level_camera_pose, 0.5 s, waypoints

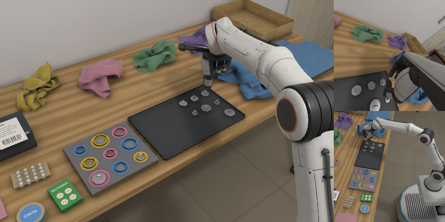R 156 687 958, -1 100 -2, 12 2 99, 2, tips 24 50 155, 26 84 156, 9 62 105, -14 58 94, -30 56 85. Camera 1529, 1 65 76, 100 -2 0
R539672489499600498512502599002t500500500i500500500m500500500r500500500l500500500

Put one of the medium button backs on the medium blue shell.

R540673491501600499515501599002i500499500
